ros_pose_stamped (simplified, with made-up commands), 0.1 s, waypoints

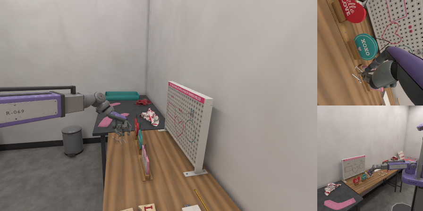R 655 131 150, -7 -43 -90, 100 -6 -5, 13, tips 23 42 120, 21 58 122, 4 83 123, -8 25 75, -17 29 66. Base. Camera 344 -616 567, 57 77 -29, 81 -58 6
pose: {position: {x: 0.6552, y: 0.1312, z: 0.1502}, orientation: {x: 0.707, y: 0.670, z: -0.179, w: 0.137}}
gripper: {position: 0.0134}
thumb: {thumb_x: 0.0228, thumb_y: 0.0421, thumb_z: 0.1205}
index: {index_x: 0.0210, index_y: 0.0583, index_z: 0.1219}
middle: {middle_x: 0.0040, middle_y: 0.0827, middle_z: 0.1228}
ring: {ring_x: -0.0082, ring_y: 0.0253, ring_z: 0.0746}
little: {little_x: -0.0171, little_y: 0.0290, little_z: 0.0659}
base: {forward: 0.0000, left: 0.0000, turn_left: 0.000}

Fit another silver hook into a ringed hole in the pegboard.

pose: {position: {x: 0.7199, y: 0.1047, z: 0.2171}, orientation: {x: 0.592, y: 0.772, z: -0.172, w: 0.157}}
gripper: {position: 0.0000}
thumb: {thumb_x: 0.0230, thumb_y: 0.0456, thumb_z: 0.1195}
index: {index_x: 0.0208, index_y: 0.0555, index_z: 0.1213}
middle: {middle_x: 0.0040, middle_y: 0.0834, middle_z: 0.1230}
ring: {ring_x: -0.0082, ring_y: 0.0251, ring_z: 0.0746}
little: {little_x: -0.0166, little_y: 0.0291, little_z: 0.0664}
base: {forward: 0.0003, left: -0.0005, turn_left: 0.001}
